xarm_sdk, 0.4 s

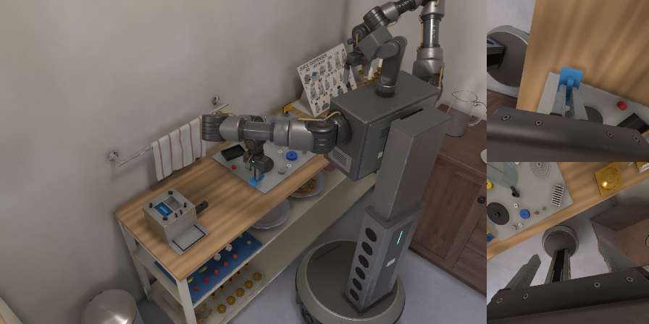R 372 -200 1178, 0 0 -100, 0 -100 0, 110. L 391 320 831, 0 0 -100, 93 36 0, 9. Base. Camera -732 1023 2094, 65 -37 -66, -52 -85 -4
right.set_servo_cartesian([372.1, -199.7, 1177.7, -179.9, 0.0, 0.0])
right.set_gripper_position(850)
left.set_servo_cartesian([391.3, 319.8, 831.5, -179.9, 0.0, 111.0])
left.set_gripper_position(71)
base.move(0.0, 0.0, 0.0)

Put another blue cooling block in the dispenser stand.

right.set_servo_cartesian([372.2, -199.8, 1177.4, -180.0, 0.0, 0.0])
left.set_servo_cartesian([399.9, 417.3, 857.9, -180.1, -0.2, 131.4])
left.set_gripper_position(51)
